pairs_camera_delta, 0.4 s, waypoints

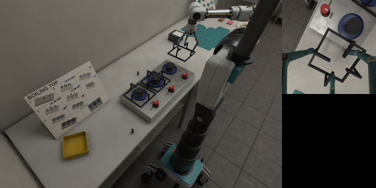R 347 -348 1341, -1 68 74, -76 -48 44, 102, tips 0 -53 199, 46 39 202, -44 39 201. Base. Camera 946, 1 -68 -73

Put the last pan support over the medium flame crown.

position x=-77 y=+58 z=-62 rotation rx=+0.4 ry=-0.3 rz=+0.3 grip=-15 thumb thumb_x=+0 thumb_y=+34 thumb_z=-5 index index_x=-18 index_y=-23 index_z=-1 middle middle_x=+20 middle_y=-25 middle_z=-2 | base forward=+0 left=+0 turn_left=+0.0
